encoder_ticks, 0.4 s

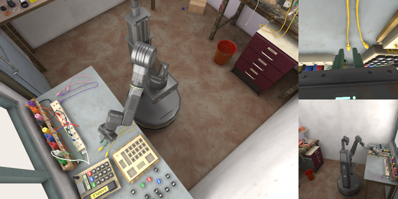R joints 61 33 93 -30 22 -136, 264 -575 44, 10 -58 -81, 98 18 0, 21. Torso joints 281. Base. Camera 617 -469 1155, -34 23 -91, 60 80 -2
2743,2425,3102,1701,2299,498,21,281,0,0,2048

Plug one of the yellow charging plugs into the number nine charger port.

2749,2470,3030,1774,2349,434,21,281,0,0,2048
